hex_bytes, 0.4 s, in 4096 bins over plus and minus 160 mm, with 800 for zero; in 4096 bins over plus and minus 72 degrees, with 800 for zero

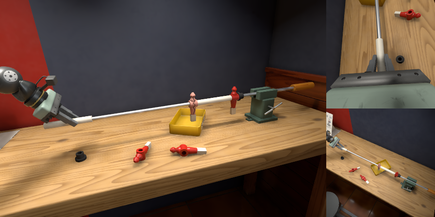R -336 252 617, 52 76 38, 24 29 -92, 21. Base. Camera 383, -2 35 94, 100 7 0

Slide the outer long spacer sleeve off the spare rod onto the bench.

5F47AD6C48327D272EFF0800800800
